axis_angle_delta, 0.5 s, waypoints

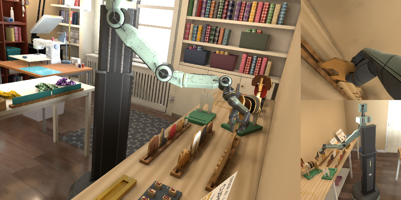R 469 646 146, 40 -30 -86, 60 80 0, 7, tips 20 39 149, 32 65 150, 8 66 150, -13 48 79. Base. Camera 1537 -10 632, -94 16 -31, 13 99 11

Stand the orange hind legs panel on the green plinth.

rotation: 0.56 0.44 0.70 0.2; gripper: 0.0; thumb: 0.5 3.7 -1.7; index: -0.6 -2.0 -0.8; middle: -0.2 -1.7 -1.0; ring: 0.0 0.0 -0.4
base: 0.0 0.0 0.0
